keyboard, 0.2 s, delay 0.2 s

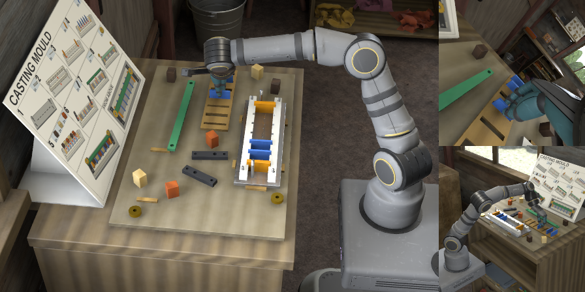R -8 1068 1329, 0 100 0, 12 0 99, 1, tips 12 33 105, 20 47 106, 5 47 105. Base. Camera 1112, -1 69 73, 100 1 0

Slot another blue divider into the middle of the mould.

> r9 x1 thumb 0 -1 1 middle 0 -1 -1
